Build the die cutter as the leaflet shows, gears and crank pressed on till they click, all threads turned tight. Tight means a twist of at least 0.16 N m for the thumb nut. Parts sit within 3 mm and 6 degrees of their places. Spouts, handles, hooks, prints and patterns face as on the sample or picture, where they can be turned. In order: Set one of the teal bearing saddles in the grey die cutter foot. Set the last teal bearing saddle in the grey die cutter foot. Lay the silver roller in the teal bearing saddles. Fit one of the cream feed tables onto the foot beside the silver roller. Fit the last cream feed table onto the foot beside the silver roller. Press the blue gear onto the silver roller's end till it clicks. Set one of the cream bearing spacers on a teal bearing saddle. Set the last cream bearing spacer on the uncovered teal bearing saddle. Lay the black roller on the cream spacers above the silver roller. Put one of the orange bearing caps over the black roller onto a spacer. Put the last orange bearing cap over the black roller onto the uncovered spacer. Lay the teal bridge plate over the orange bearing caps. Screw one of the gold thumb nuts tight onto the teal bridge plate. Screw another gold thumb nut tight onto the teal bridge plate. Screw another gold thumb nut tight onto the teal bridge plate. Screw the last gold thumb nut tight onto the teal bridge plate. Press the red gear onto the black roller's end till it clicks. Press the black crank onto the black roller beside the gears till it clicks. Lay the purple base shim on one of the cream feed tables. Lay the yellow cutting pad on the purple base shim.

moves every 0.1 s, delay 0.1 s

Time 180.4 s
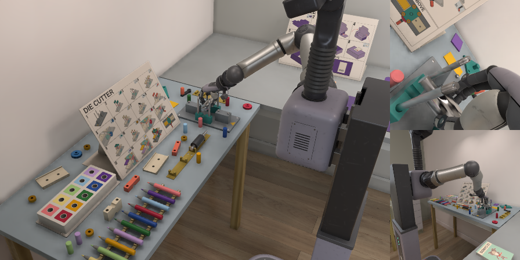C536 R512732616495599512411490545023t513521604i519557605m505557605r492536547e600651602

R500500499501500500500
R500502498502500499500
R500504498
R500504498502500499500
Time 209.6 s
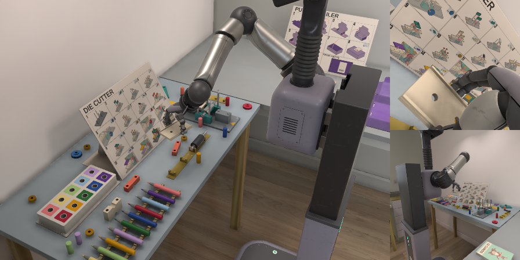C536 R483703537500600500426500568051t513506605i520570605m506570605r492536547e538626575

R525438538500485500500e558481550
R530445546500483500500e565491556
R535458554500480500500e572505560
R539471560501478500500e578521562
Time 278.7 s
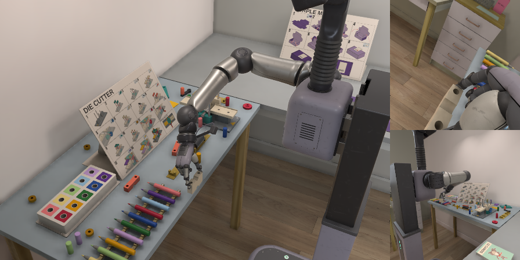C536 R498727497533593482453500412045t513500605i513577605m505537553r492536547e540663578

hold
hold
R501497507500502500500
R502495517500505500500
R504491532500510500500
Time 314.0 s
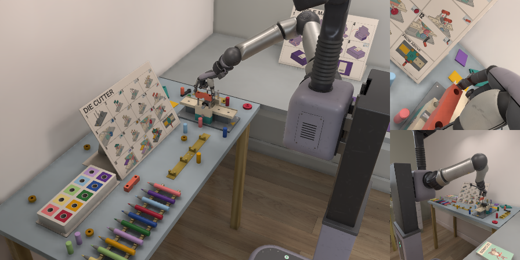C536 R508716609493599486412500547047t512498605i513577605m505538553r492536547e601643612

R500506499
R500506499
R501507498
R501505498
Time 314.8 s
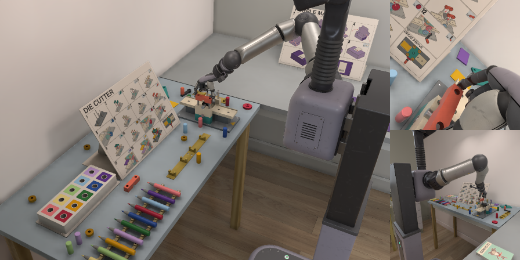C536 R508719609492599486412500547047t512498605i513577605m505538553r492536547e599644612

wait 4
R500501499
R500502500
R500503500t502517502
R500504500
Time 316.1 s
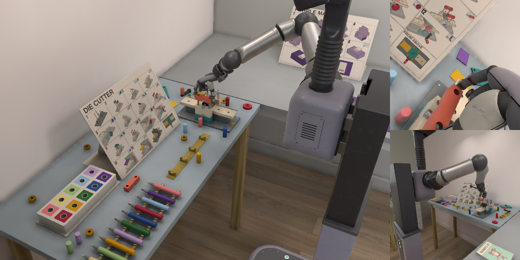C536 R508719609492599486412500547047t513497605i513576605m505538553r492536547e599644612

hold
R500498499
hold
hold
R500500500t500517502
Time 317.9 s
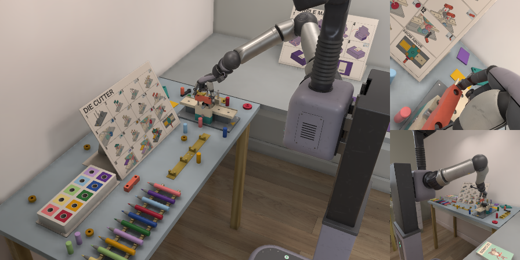C536 R507720609492599486412500547047t513497605i513576605m505538553r492536547e599644612

R500514499
R500513499
R500509499t499518502
R500507500
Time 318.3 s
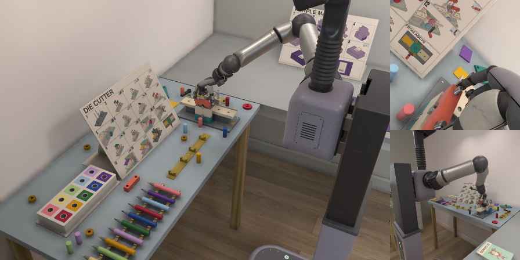C536 R507724609492599486412500547047t513497605i513576605m505538553r492536547e598645613

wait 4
Rt499509501i500490500
Rt499500500i499500500
Rt500499500i500502500
Rt500498499i500503500
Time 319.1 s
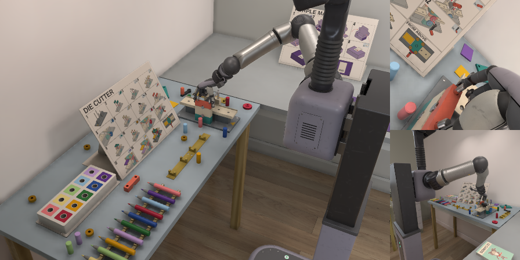C536 R507726609492599486412500547049t513496605i513577605m505538553r492536547e597646613

Rt500498499i500503500
Rt499497499i500508499m500499502r500499502
Rt499497499m500500505r500499504
R500499498t500498500m500500505r500499504
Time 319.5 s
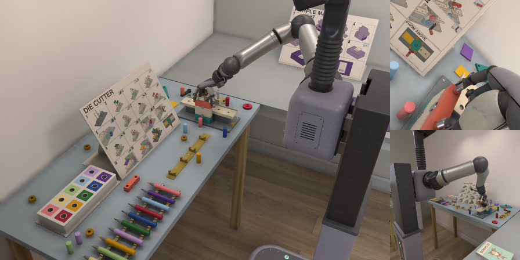C536 R507726610492599486412500547054t513493604i513582605m505537553r492536547e597646613

Rt500501501m500500505r500499505
Rt500501500m500500504r500499504
Rm500500504r500499503
Rr500500502
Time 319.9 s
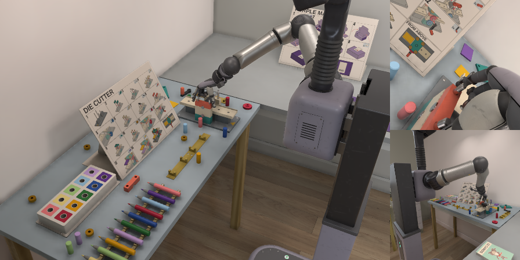C536 R508726609492599486412500547058t512491604i513586604m505537559r492534553e597646613

R500494499
R500485499t501502501
R498475497500500499500t501503501
R496468492501498499500
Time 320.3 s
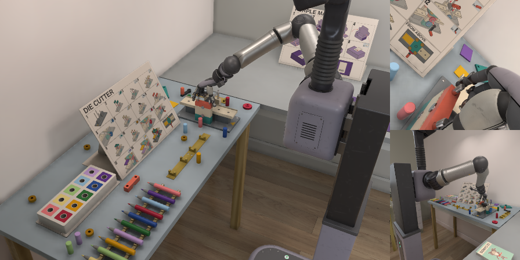C536 R508725609492599486412500547058t512491603i513586604m505537562r492534555e598646613

R489471481503494498500t500501500
R480481465507487497500
R470493449511481495500t500499500
R463501437514475495500e443483479
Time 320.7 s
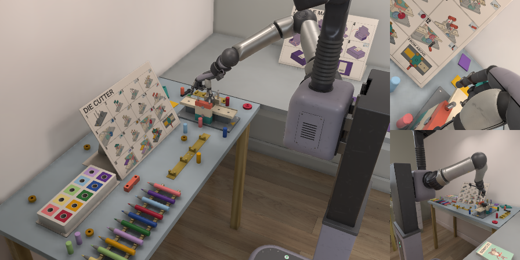C536 R505715605494599488409500542056t513493604i513586604m505537562r492534555e596640610

R460505431517472496500e438487474
R460507429518469497500e438491470
R462509430519468499500e440494465
R463510431520467500500e443498462
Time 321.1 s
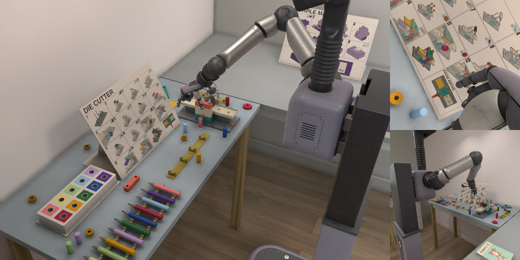C536 R494716587501600503402500518056t513493604i513586604m505537562r492534555e576634602

R464511432520466502500
R464511433519466504500
R465511433519466506500
R466512434518467508500
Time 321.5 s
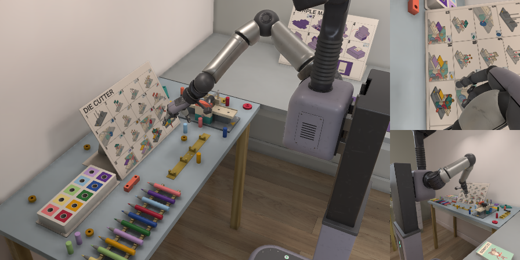C536 R480720562493596528403501474057t513492604i513586604m505537562r492534555e558634589

R466512434517467510500
R465513433516467512500
R465514433515468513500
R465514434513469513500
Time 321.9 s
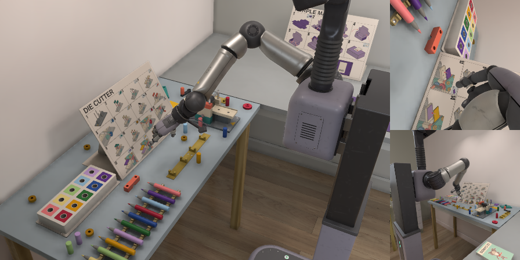C536 R468724541471587540420500440057t513492604i513586604m505537562r492534555e545639575

R468514439511472513500
R471513446508476511500
R477511458506482509500e487534481
R483508470504488507500e491531489
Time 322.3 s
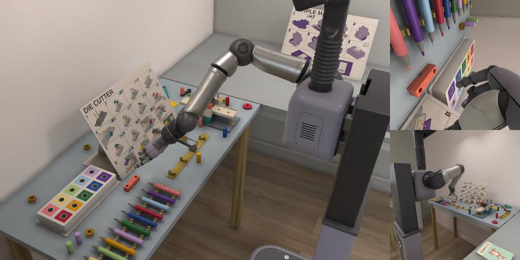C536 R456728520446576537444501417057t513492604i513586604m505537562r492534555e537650563

R489505481502493505500e495524496
Re497514498
hold
hold
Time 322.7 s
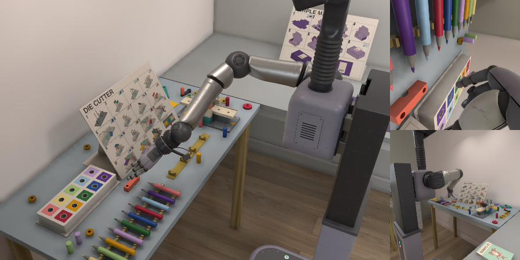C536 R451731511438571533454501411057t513492604i513586604m505537562r492534555e535658560

hold
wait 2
R497506500
R494513501e498518499
R489523502e498528497
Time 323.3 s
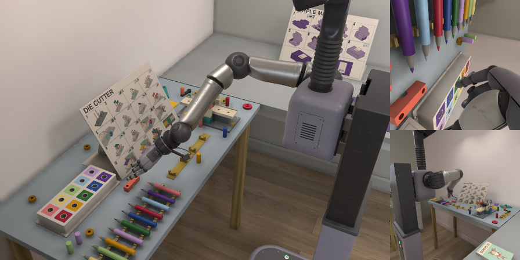C536 R450731511437571533454500411057t513492604i513586604m505537562r492534555e535659560

R487528503
R489529503e500536496
R493527502e501534497
R497523501
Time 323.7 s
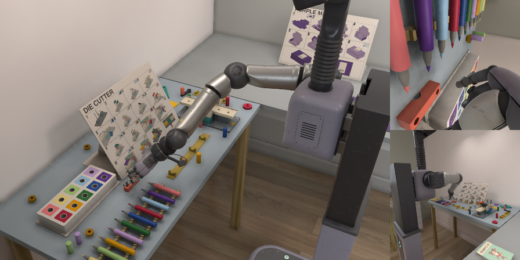C536 R446739512437571533454500411057t513492604i513586604m505537562r492534555e534669558

R499519501
R500512500
hold
hold
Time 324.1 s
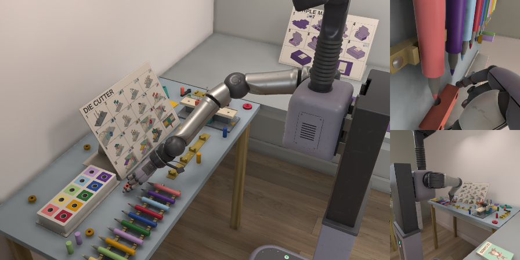C536 R445747513437571533454500411057t513492604i513586604m505537562r492534555e534677557

hold
R501499499
hold
Rt500507501i500492501
hold
Rt500506500i500493500
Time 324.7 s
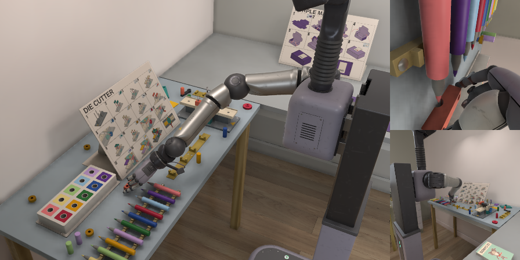C536 R445747512437571533454500411051t513496605i513582605m505537562r492534555e534677557

Rt500502500
Rt500506501i500493501m500500499
Rt500514502i500486502m500500497r500500497
Rt500520501i501480501
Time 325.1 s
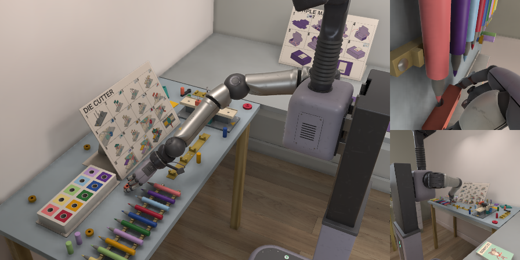C536 R445747512437571533454500411047t513498605i513578605m505537562r492534555e534677557

Rm500500497
Rm500500497r500500498
Rr500500498
Rm500500497r500500498
hold
Rm500500498r500500498
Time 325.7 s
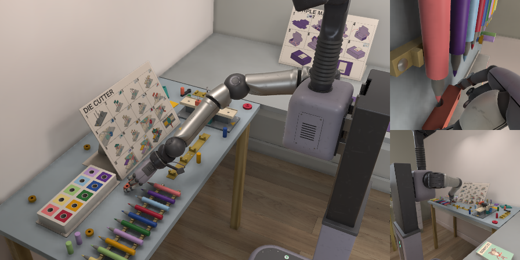C536 R445747512437571533454500411045t513499605i513578606m505537557r492534551e534677557

Rm500500498
R500498500
R501490500m500501498r500501498
R502481503
R509473513500504500500
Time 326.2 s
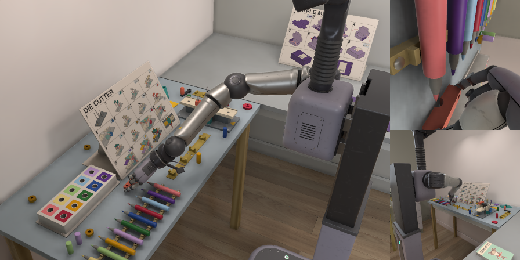C536 R445746512437571533454500411046t513499605i513578606m505538553r492535548e534676557

R517470526500509500500
R527470541500514500500t501518501r500501499
R534472551500519500500
R538474557500522500500
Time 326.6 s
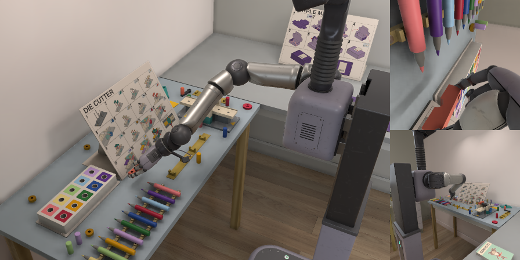C536 R451736522441571539445500417046t513499605i513578606m505538553r492536547e536669567

R539476559500524500500
R539477560500526500500
R539478561500527500500
R539478561500528500500
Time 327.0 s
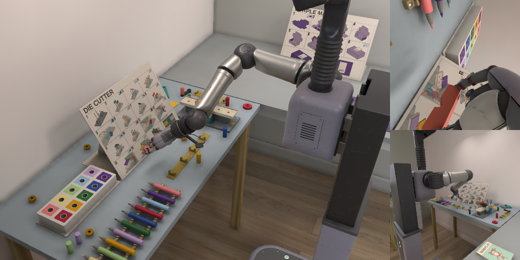C536 R464728542454571553424500435046t513499605i513578606m505538553r492536546e544661583

R539478561501529500500
R539479561501530499500
R539480561501530499500e529486526
R539480562500530499500e531488525
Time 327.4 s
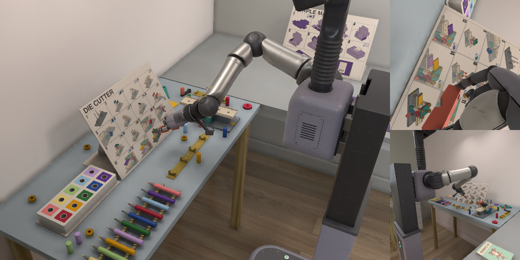C536 R477721563473571565407500462046t513499605i513578606m505538553r492536546e553655593

R539481563500530500500e533491525
R539482563500530500500e533491522
R539483564501529499500e535491521
R539484564501528499500e535494519
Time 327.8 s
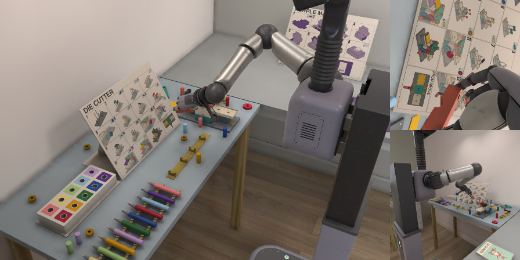C536 R491715585496571570400499495046t513499605i513578606m505538553r492536546e563651602

R539485564501527499500e538496519
R539488563500526500500
R539491562500524500500t502519501i500481500
R536497557500521500500
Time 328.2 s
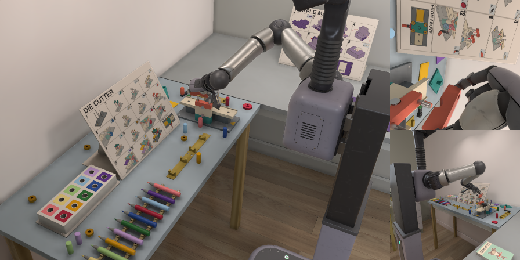C536 R504711606518571568403500526046t513499605i513578606m505538553r492536546e576649608

R531501549501517500500
R523505537501513499500e519507507
R516506525501509499500e512508505
R509504513
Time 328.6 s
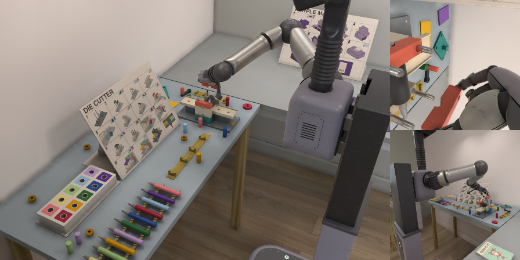C536 R514711621530571564410500543046t514499605i512578606m505538553r492536546e586650612

Rt500518500
hold
R500500499
Rt499518501i502481500
hold
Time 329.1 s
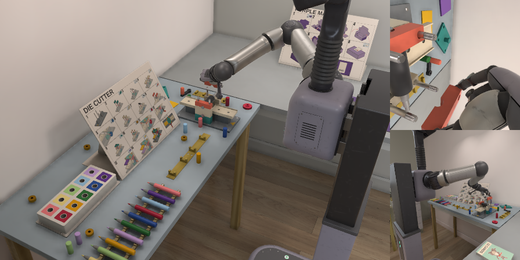C536 R517712625533570563411500546046t514500605i512578606m505538553r492536546e588652613

hold
hold
R499498498
hold
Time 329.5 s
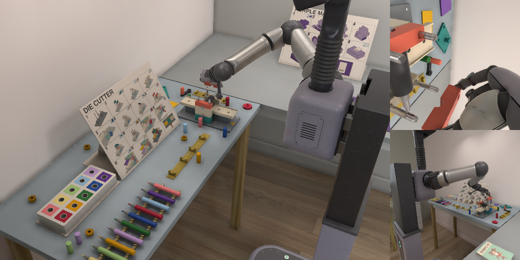C536 R516712625533570563411500546046t513499605i513578606m505538553r492536546e588652613

hold
hold
R500500499
R501502499501499501500
R501504499
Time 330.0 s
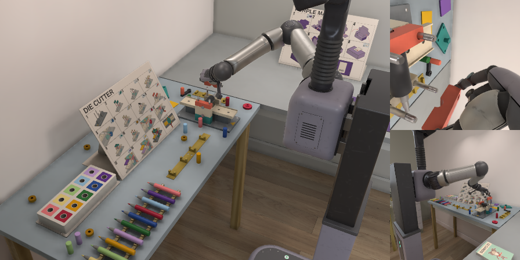C536 R516712625533570563411500546046t513499605i513578606m505538553r492536546e588652613

R502505499502498501500
R501506499
R501506499
R500506499
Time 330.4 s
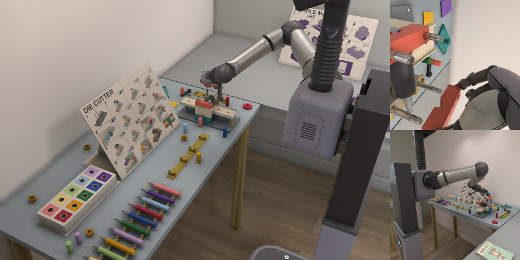C536 R517714625531570565411499545046t513499605i513578606m505538553r492536546e588653613

R500506499
R500506499
R500507499
R500507498
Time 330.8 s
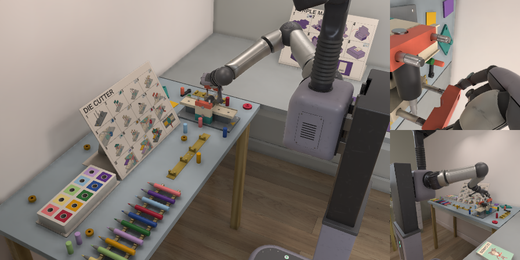C536 R517716625531570565411499545046t513499605i513578606m505538553r492536546e587653613

R500506498
R500506498
R500506499
R500506499
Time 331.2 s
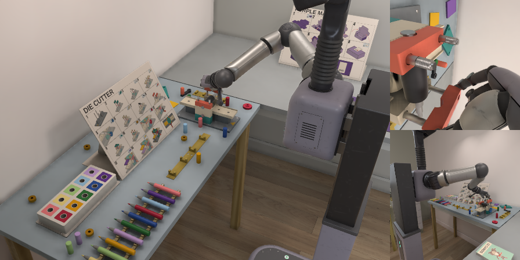C536 R517719625531569565411499545046t513499605i513578606m505538553r492536546e586654613

hold
hold
hold
hold
R501505498
